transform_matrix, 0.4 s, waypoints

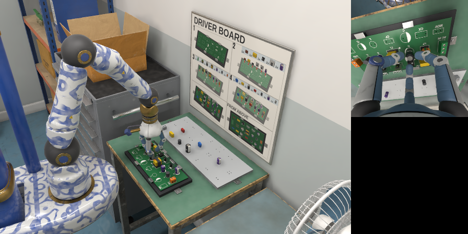R 388 74 56, 0 1 -100, 51 86 1, 28, tips 0 -22 146, 19 11 147, -19 11 146. Base. Camera 92 -901 879, 32 77 -55, 92 -38 -1
matrix: -0.858 0.513 0.003 0.388 0.513 0.858 0.013 0.074 0.004 0.013 -1.000 0.056; gripper: 0.028; thumb: 0.000 -0.022 0.146; index: 0.019 0.011 0.147; middle: -0.019 0.011 0.146
base: 0.000 0.000 0.000

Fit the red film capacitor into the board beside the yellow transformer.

matrix: -0.992 0.127 0.000 0.448 0.127 0.992 0.017 0.114 0.002 0.017 -1.000 0.076; gripper: 0.022; thumb: 0.000 -0.019 0.146; index: 0.015 0.009 0.145; middle: -0.016 0.009 0.146
